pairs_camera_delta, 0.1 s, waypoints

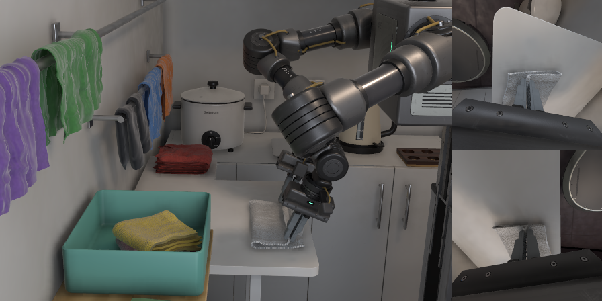R 158 130 1657, -38 91 17, 92 37 9, 4. L 151 197 1440, -38 84 39, -92 -37 -10, 4. Base. Camera 645, 1 -95 -30

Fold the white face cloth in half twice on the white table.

R: position x=-1 y=-1 z=+1 rotation rx=+0.1 ry=+0.0 rz=+0.1 grip=-4 | L: position x=+0 y=-1 z=+0 rotation rx=-0.1 ry=+0.0 rz=+0.0 grip=-4
